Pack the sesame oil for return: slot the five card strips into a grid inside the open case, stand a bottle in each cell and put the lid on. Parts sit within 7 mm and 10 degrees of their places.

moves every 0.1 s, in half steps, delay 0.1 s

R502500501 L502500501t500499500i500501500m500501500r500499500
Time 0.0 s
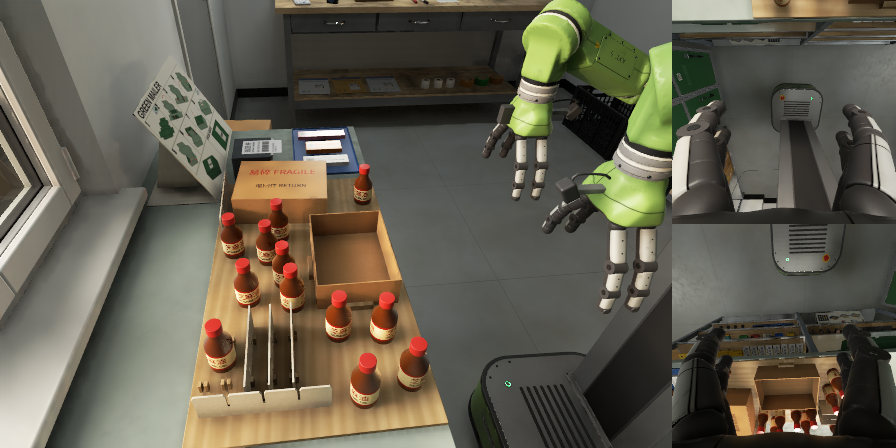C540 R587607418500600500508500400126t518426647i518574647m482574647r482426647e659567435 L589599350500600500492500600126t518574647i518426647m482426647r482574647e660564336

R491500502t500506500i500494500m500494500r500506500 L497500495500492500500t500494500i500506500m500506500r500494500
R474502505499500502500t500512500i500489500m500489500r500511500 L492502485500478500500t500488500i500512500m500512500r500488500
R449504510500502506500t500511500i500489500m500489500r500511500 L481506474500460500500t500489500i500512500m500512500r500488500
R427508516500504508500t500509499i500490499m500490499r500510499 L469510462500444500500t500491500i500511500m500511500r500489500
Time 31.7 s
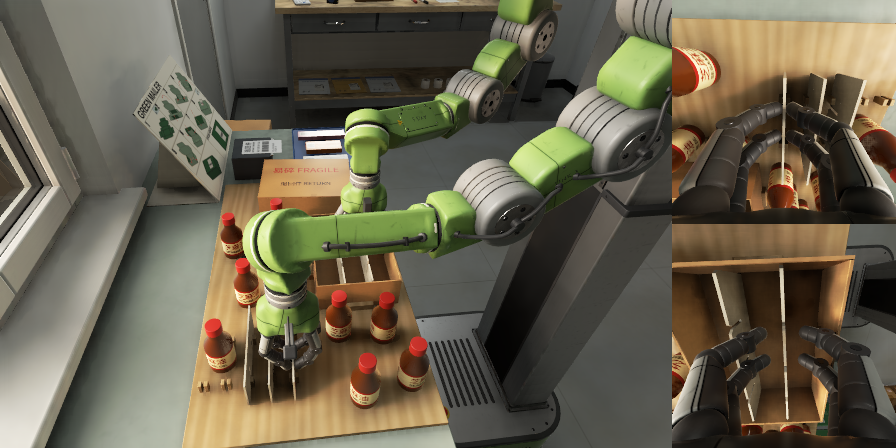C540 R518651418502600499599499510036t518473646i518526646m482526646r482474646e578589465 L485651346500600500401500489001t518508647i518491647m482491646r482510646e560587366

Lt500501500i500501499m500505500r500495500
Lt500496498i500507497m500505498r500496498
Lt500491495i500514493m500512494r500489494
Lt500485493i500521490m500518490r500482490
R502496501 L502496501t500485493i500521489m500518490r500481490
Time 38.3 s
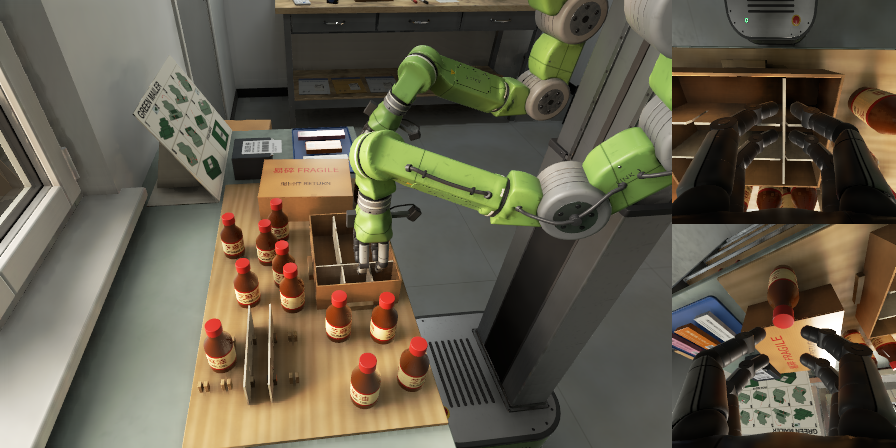C540 R519631475455589511477500403038t518473646i518527646m482527646r482473646e621593480 L520649398500600502509502400012t519514647i518486647m482486646r482514646e594595378

L490430485500542500500
L475430470498558499500
L460446451498564499500
L445470432500564500500
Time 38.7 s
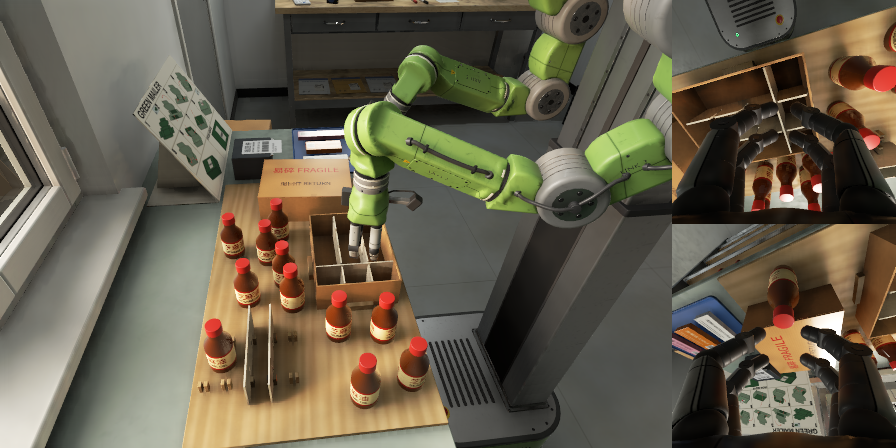C540 R519631475455589511477500403038t518473646i518527646m482527646r482473646e621593480 L516635393500600501477501403012t519514647i518485647m482486646r482514646e591589379

L433490421500564500500
L429500413498562501500
L428504411498562501500
L428506411499562502500
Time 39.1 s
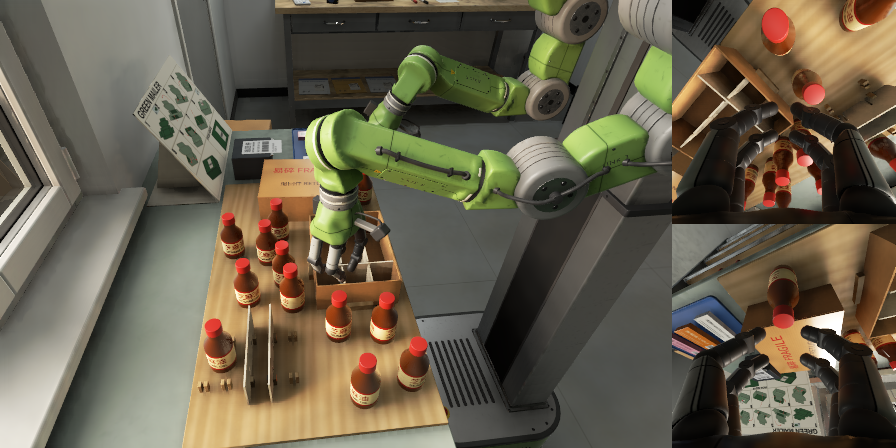C540 R519631475455589511477500403038t518473646i518527646m482527646r482473646e621593480 L502633376501600501436502423013t519514647i518485647m482486646r482514646e579584377

L427504413499562504500e431472472
L428504411499562504500e430468468
L428504411499562504500e427466463
L436514419499556504500
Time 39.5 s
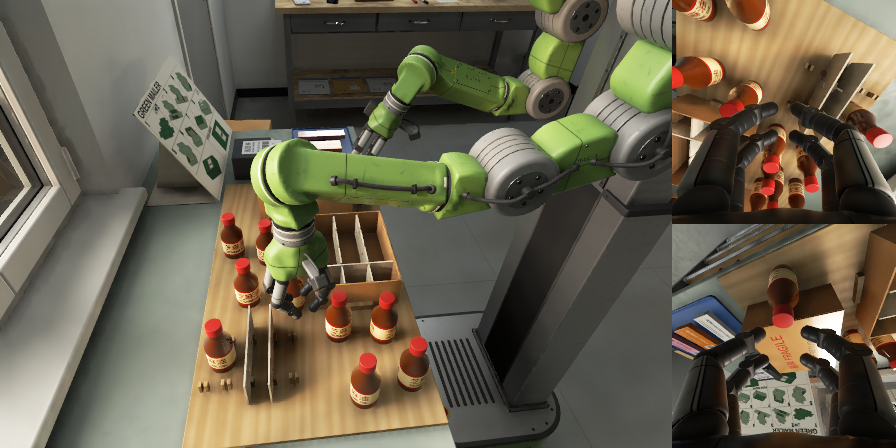C540 R519631474455589511477500403038t518473646i518527646m482527646r482473646e621592480 L486635357502600501409502460013t519514647i518485647m482486646r482514646e563577371

L445526432497548503500
L463534454497534503500
L481534478499516504500
L495526495
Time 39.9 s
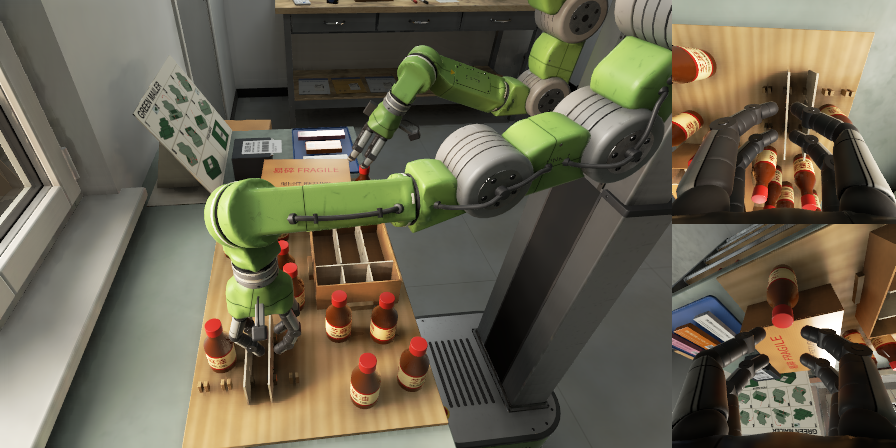C540 R518631474455589511477500403038t518473646i518527646m482527646r482473646e621593480 L476640344502600501401502489013t519514647i518485647m482486646r482514646e550572364

hold
L503502503
hold
hold
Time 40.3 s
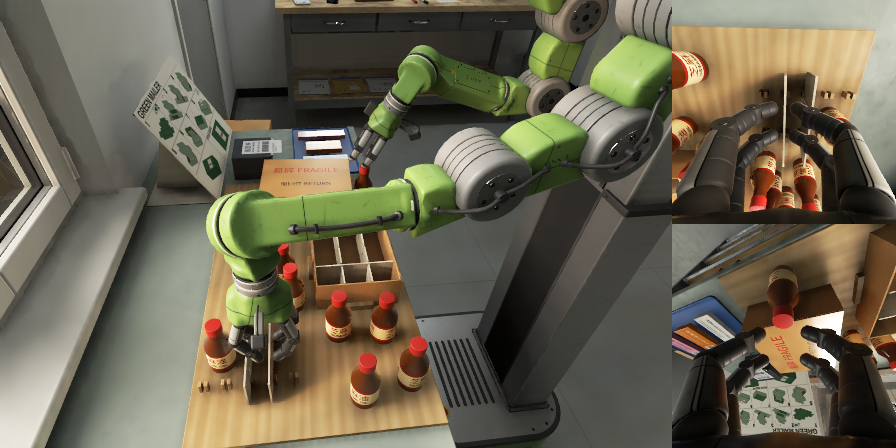C540 R519631474455589511477500403038t518473646i518527646m482527646r482473646e622593480 L476643344500600501401500489013t519514647i518485647m482486646r482514646e550574363

hold
L500510500
L501520502
L501526502
L501528502
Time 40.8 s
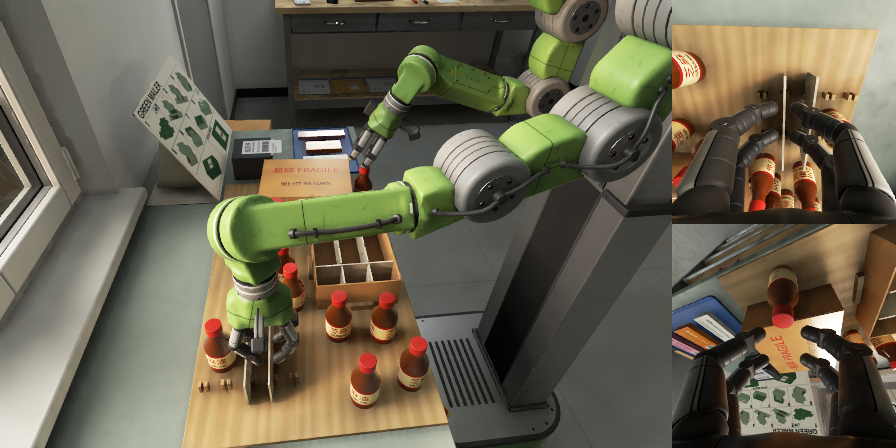C540 R519631474455589511477500403038t518473646i518527646m482527646r482473646e621593480 L476645344500600500401500489013t519514647i518485647m482486646r482514646e550574363

L502524501
L502516501
L502508501
hold
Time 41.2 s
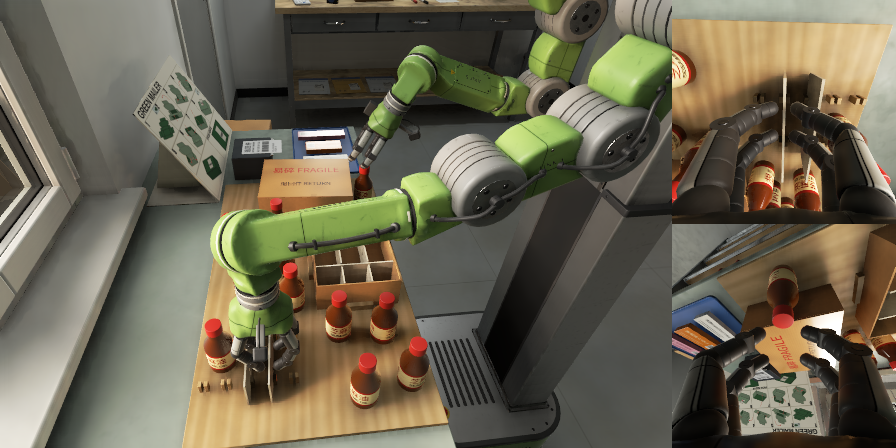C540 R519631474455589511477500403038t518473646i518527646m482527646r482473646e621593480 L476650345500600500401500489013t519514647i518485647m482486646r482514646e549576363

hold
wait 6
Lt500495500i500505500m500504500r500496500
hold
Lt500495500i500505500m500505500r500496500
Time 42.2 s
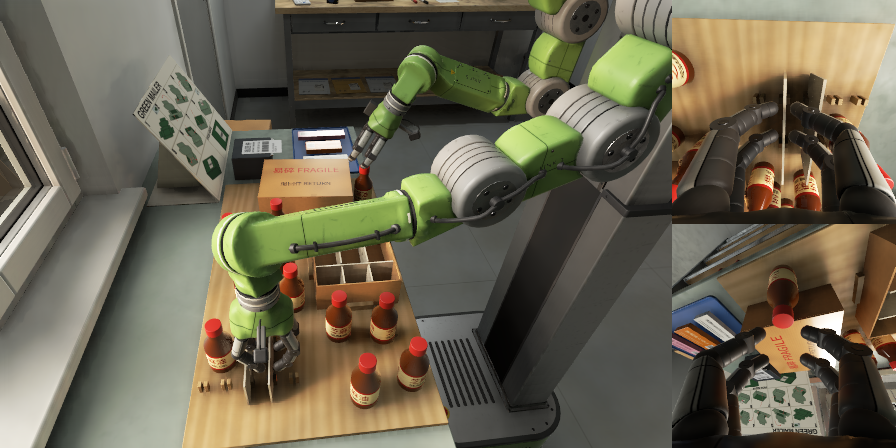C540 R519631474455589511477500403038t518473646i518527646m482527646r482473646e621593480 L476651345500600500401500489011t519513647i518486647m482486646r482513646e549576363

Lt500495500i500506500m500505500r500496500
Lt500495500i500506500m500505500r500496500
Lt500499500i500501500m500505500r500496501
Lt500498499i500503499m500501500r500499500
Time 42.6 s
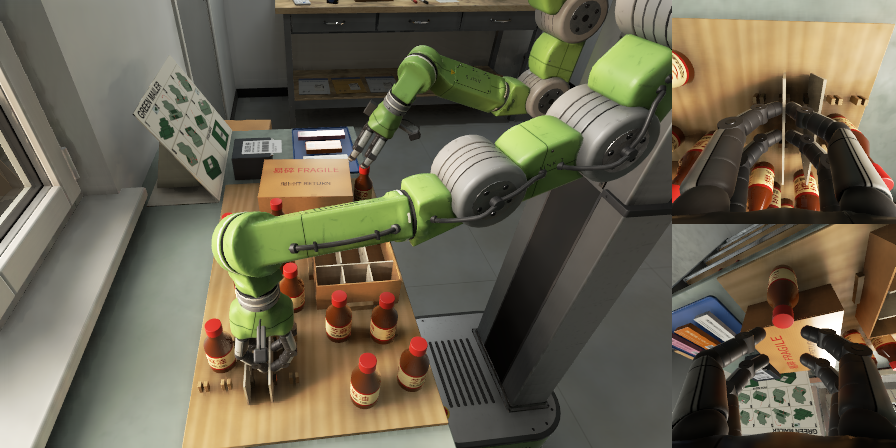C540 R519631474455589511477500403038t518473646i518527646m482527646r482473646e621593480 L476651345500600500401500489000t519508647i518491648m482491647r482509646e549576363

Lt500493496i500510495m500508496r500493496
Lt500488494i500518491m500515492r500486492
L502498501t500485492i500522488m500520489r500481489
L501486502t500486493i500521489m500519490r500482491
L501468502
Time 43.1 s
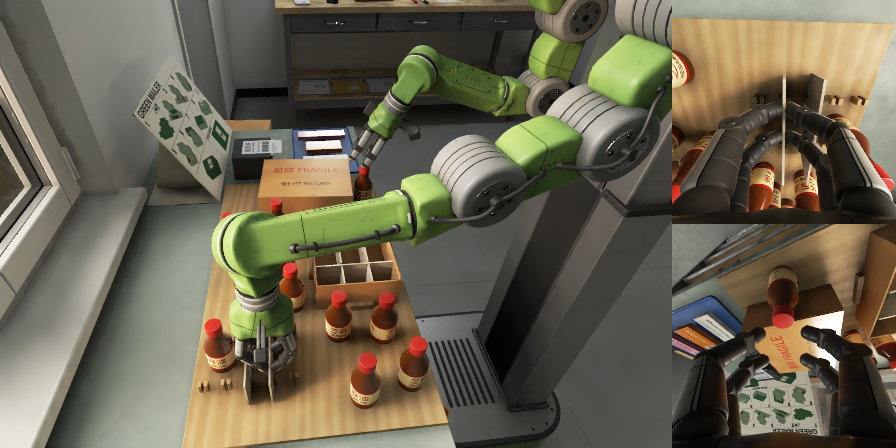C540 R519631474455589511477500403038t518473646i518527646m482527646r482473646e621593480 L476651345500600500401500489000t519506646i518493647m482493646r482507646e549576363

L502446501500492500500m500518491
L502426501500480500500
L506414508500466500500
L513404518501452498500
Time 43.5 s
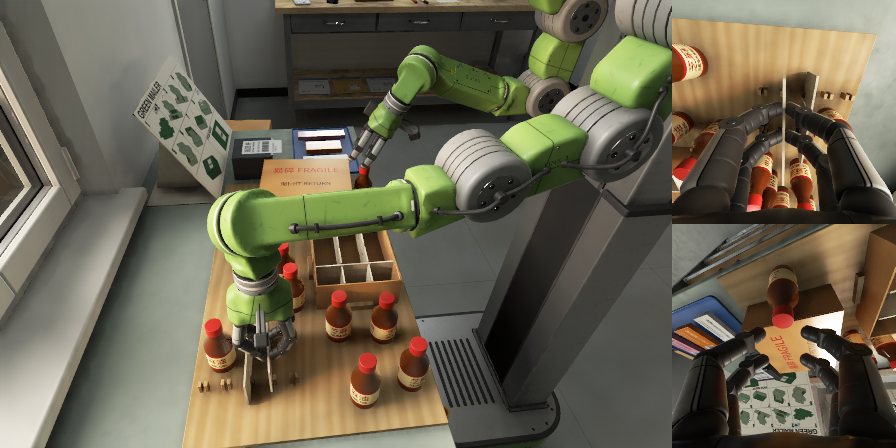C540 R519631474455589511477500403038t518473646i518527646m482527646r482473646e621593480 L476641345500600500402500482000t519506646i518493647m482493646r482507646e551574364

L527410537501442498500
L537428559501440498500
L551452577501442498500
L558474589501444496500
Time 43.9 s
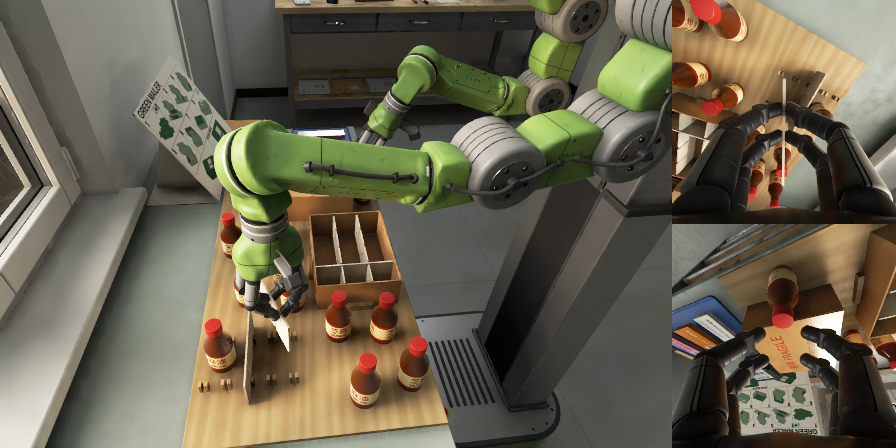C540 R519631474455589511477500403038t518473646i518527646m482527646r482473646e621593480 L480623352499600500415499447000t519506646i518493647m482493646r482507646e556571367

L562490595503446497500
L564498595503448497500
L564500597501448496500
L564500597501450498500
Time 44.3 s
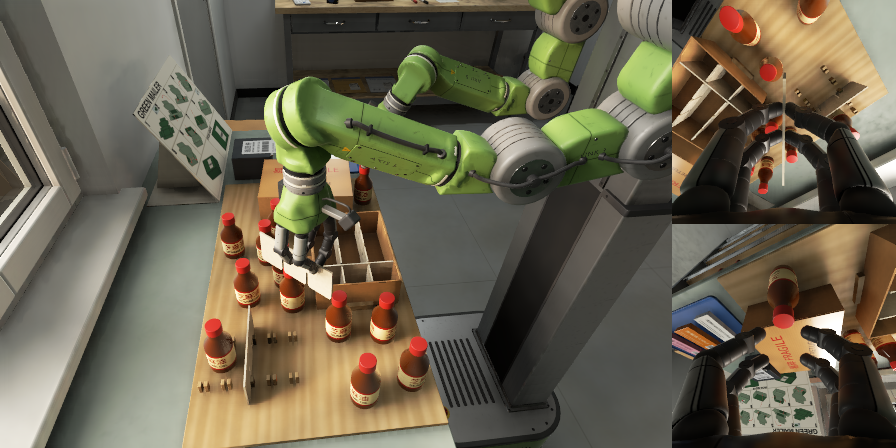C540 R519631475455589511477500403038t518473646i518527646m482527646r482473646e621593480 L493619371499600501443500418000t519506646i518493647m482493646r482507646e568576375

L564500597502450499500e550516523
L566500598502450499500e546508520
L564504597503450497500e543504517
L564508595503448497500e540506513
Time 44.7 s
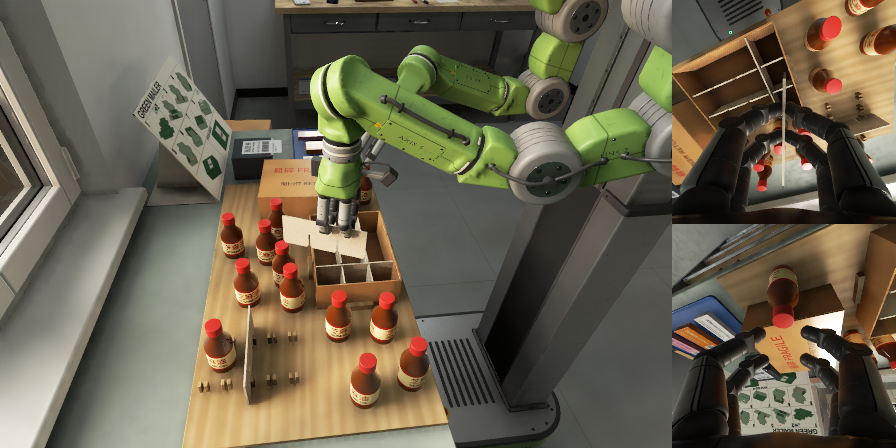C540 R519631475455589511477500403038t518473646i518527646m482527646r482473646e621592480 L506619392499600501476500403000t519506646i518493647m482493646r482507646e579579380

L555524582501454498500e535516510
L542548564501466498500
L528556539502480499500
L513546518
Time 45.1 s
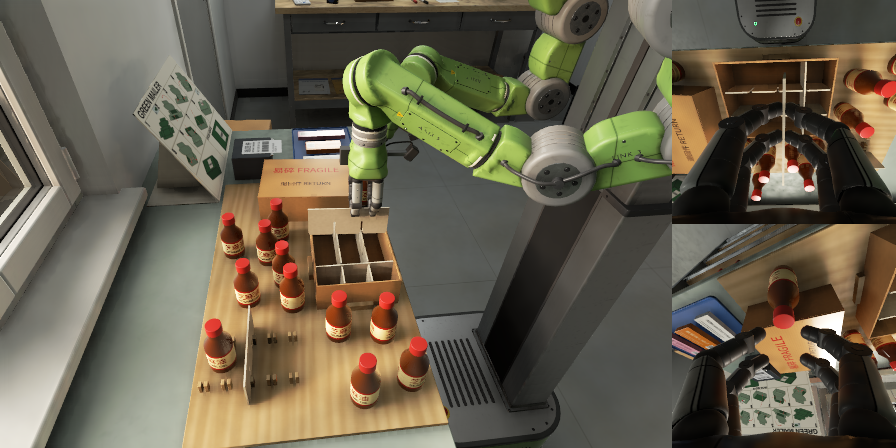C540 R519632475455589511477500403038t518473646i518527646m482527646r482473646e621593480 L517624409499600500508500400000t519506646i518493647m482493646r482507646e586583382

R501500498 L505530505
hold
hold
hold
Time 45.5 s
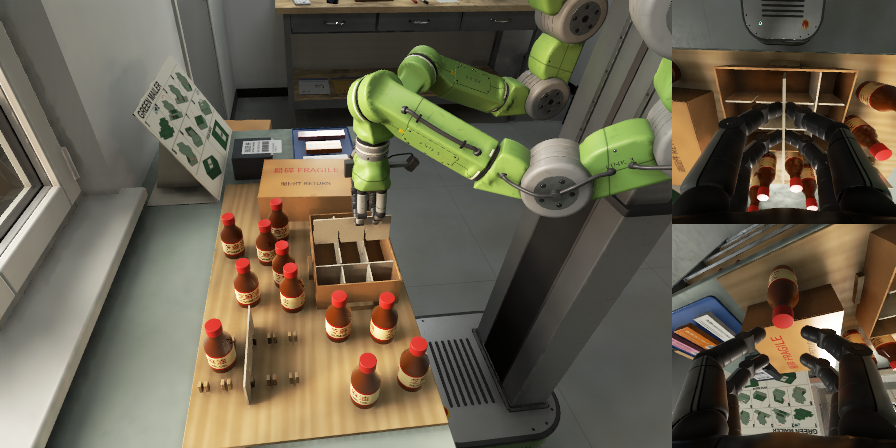C540 R519632474455589511477500403038t518473646i518527646m482527646r482473646e621593480 L518631412500600501511501401000t519506646i518493647m482493646r482507646e588587382

hold
L502506499500502500500
L501514498
L501518498501502498500
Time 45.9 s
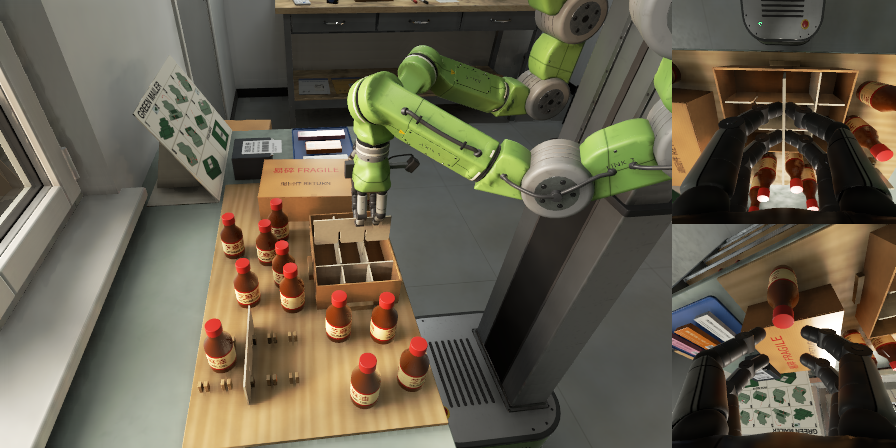C540 R519632474455589511477500403038t518473646i518527646m482527646r482473646e621593480 L519632411500600501510501401000t519506646i518493647m482493646r482507646e588587382

L502520499
L502524499
L502528501
L500540500
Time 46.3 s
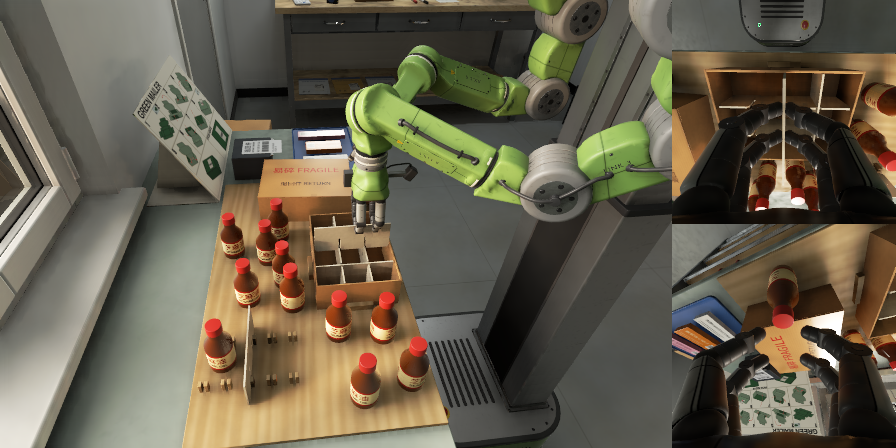C540 R519632474455589511477500403038t518473646i518527646m482527646r482473646e621593480 L519637411501600502510501400000t519506646i518493647m482493646r482507646e588589382

L502550501
L502548499
L502538499
L501528498
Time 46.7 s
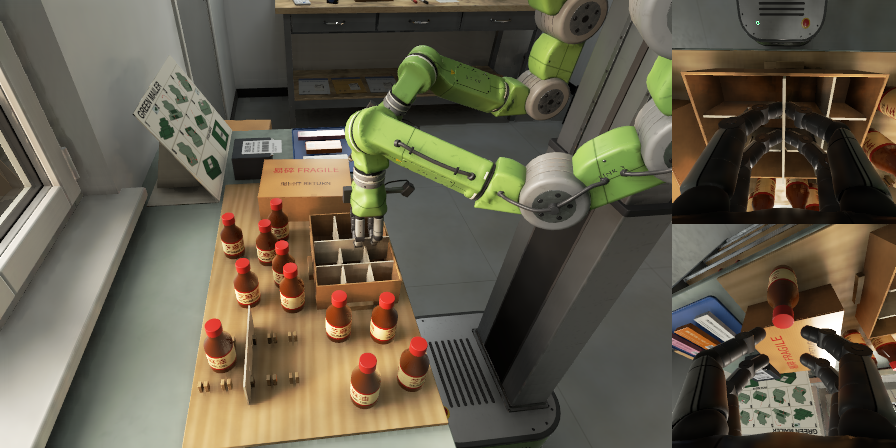C540 R519632474455589511477500403038t518473646i518527646m482527646r482473646e621593480 L519647411501600501510501400000t519506646i518493647m482493646r482507646e589593382

L500518500
L502508499
hold
L502500501
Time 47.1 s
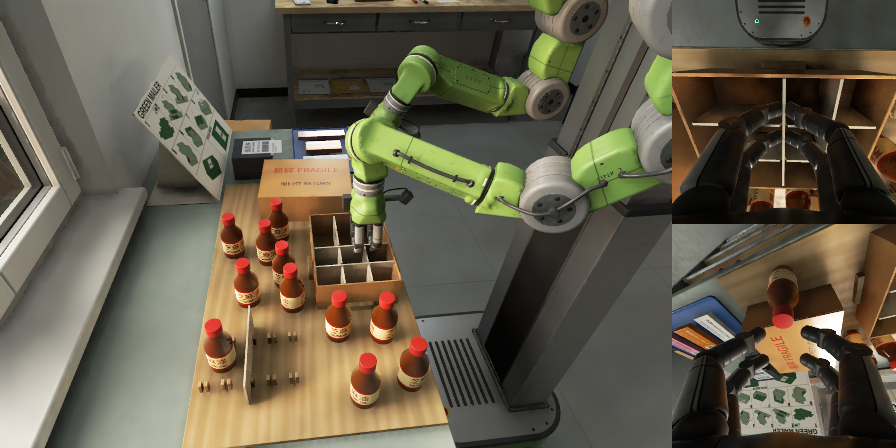C540 R519632474455589511477500403038t518473646i518527646m482527646r482473646e621593480 L519650411501600501510501400000t519506646i518493647m482493646r482507646e589595382

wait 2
Lt500488495i500518492m500516492r500485493
Lt500495498i500508497m500507497r500493497
Lt500501500i500499500m500499500r500501500
hold
Lt500502500i500499500m500498500r500501500
Lt500502500i500498500m500498500r500502500
Lt500505500i500495500m500496500r500504500
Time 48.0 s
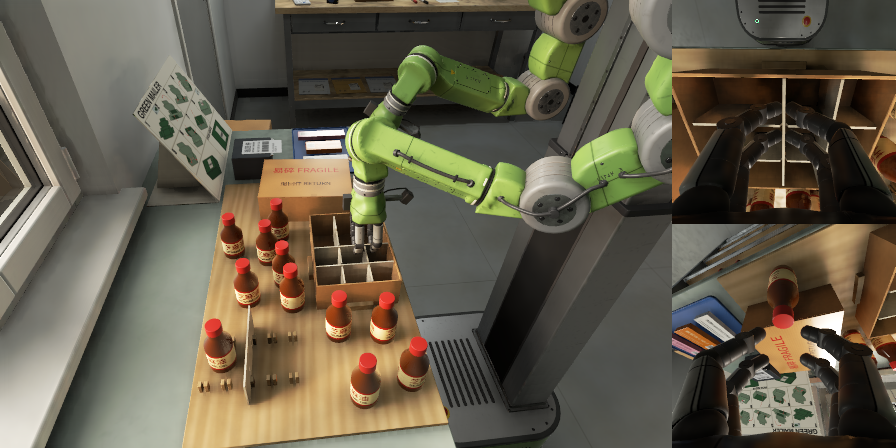C540 R519632474455589511477500403038t518473646i518527646m482527646r482473646e621593480 L519650411501600502510502400002t519509647i518491647m482491646r482509646e589595382

Lt500505500i500494499m500495500r500506500
Li500496499r500504500
Li500498500
L501498498r500501501
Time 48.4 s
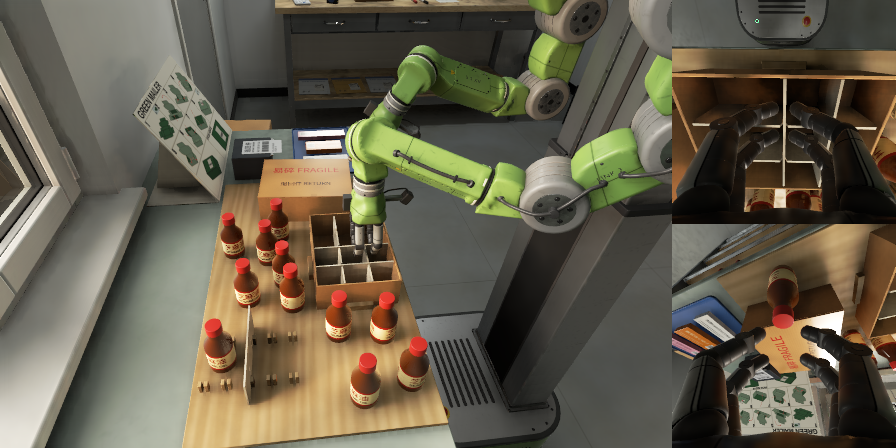C540 R519632474455589511477500403038t518473646i518527646m482527646r482473646e621593480 L519650411501600502510502400012t519514647i518486646m482486646r482514646e589595382

L501482498499502502500
L501464496499506502500
L484460477500522500500
L462466450500540500500
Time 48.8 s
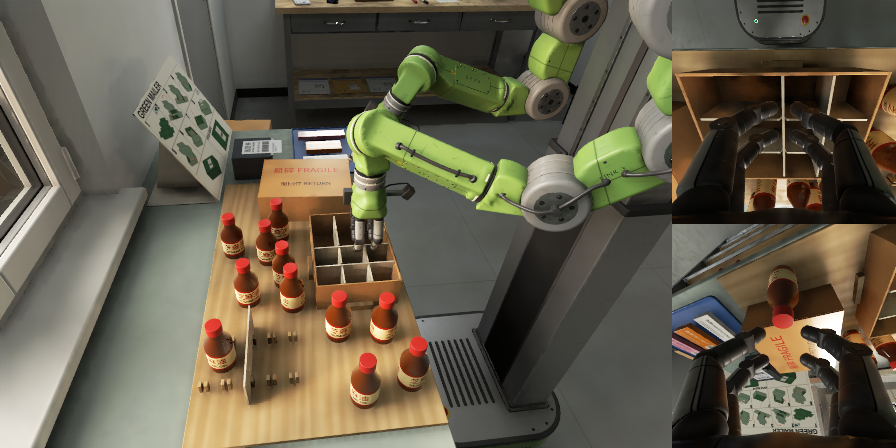C540 R519632474455589511477500403038t518473646i518527646m482527646r482473646e621593480 L518645411500600502506502400013t519514647i518485647m482486646r482515647e590594381

L446476428500552500500
L439484416498554499500
L435488413498554499500
L435490413499554502500
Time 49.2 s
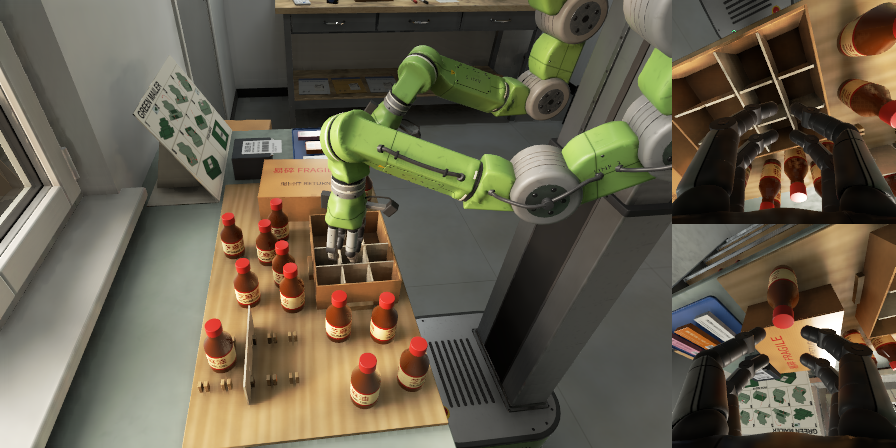C540 R519632474455589511477500403038t518473646i518527646m482527646r482473646e621593480 L507641395501600502469502405013t519514647i518485647m482486646r482515647e582589381

L435490413499554502500
L438490412498554501500
L437488413497556503500
L435488413499556504500
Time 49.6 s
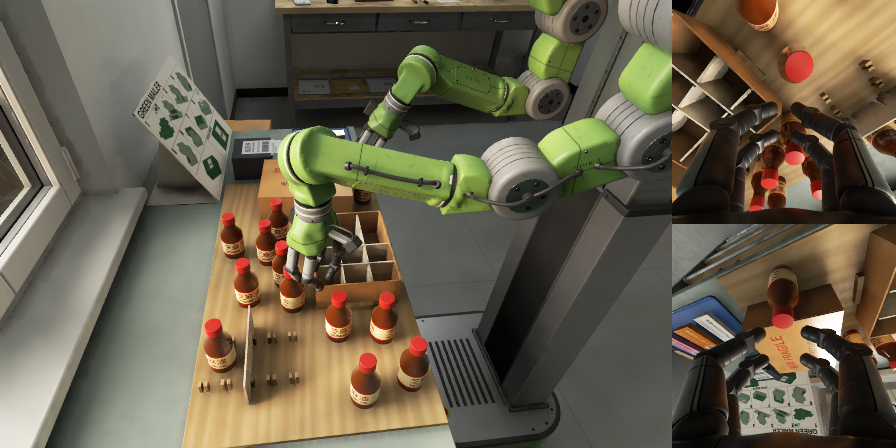C540 R519632474455589511477500403038t518473646i518527646m482527646r482473646e621593480 L493639376501600501435502424013t519514647i518485647m482486646r482515647e570584377

L435488413499554502500
L435490413498554501500
L435490413497554503500
L437490413499554504500
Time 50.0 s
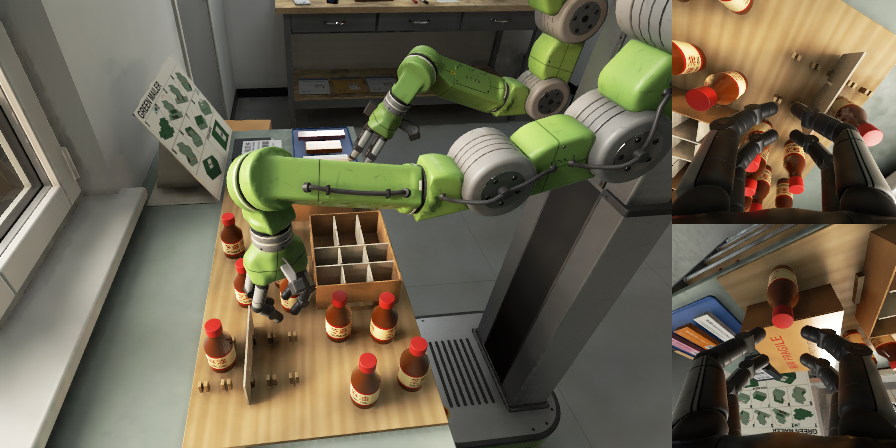C540 R518632474455589511477500403038t518473646i518527646m482527646r482473646e621593480 L478637358502600501410502456013t519514647i518485647m482486646r482515647e556577370

L445502424499548504500
L455520439499540504500
L473530465499524502500
L489528487499510502500
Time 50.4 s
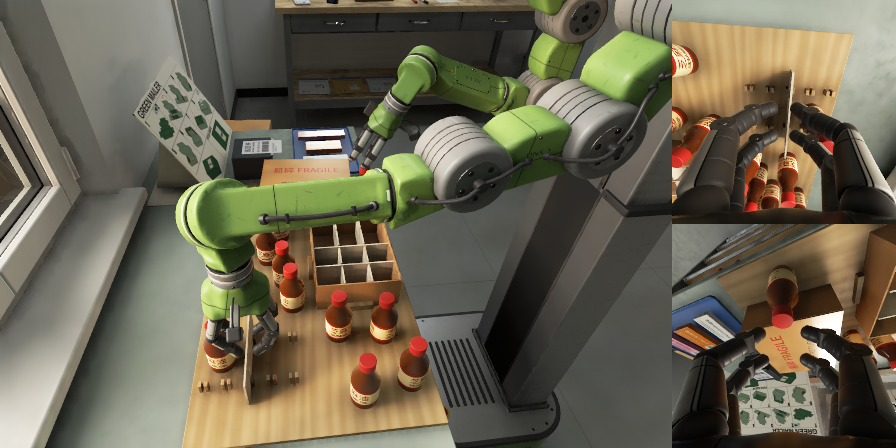C540 R519632474455589511477500403038t518473646i518527646m482527646r482473646e621593480 L467639343501600501401501487013t519514647i518485647m482486646r482515647e542569362

L498518499
hold
hold
hold
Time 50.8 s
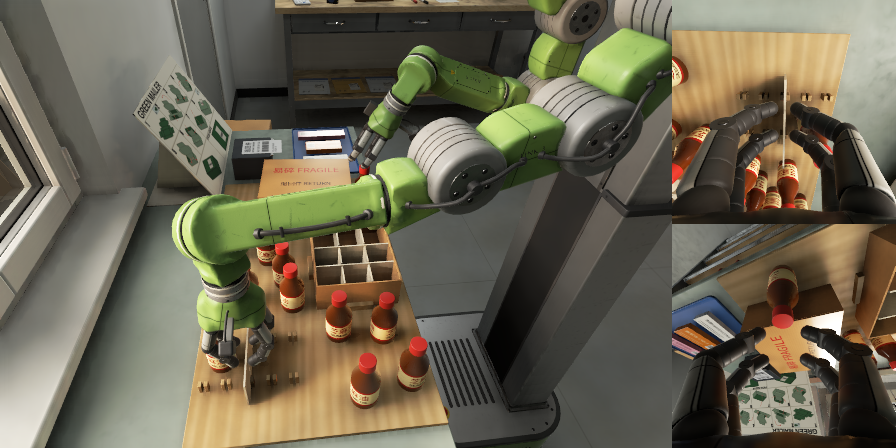C540 R519631474455589511477500403038t518473646i518527646m482527646r482473646e621593480 L467643342501600501401501489013t519514647i518485647m482486646r482515647e540569361

L502512501
L500522500
L500528500
L500526500
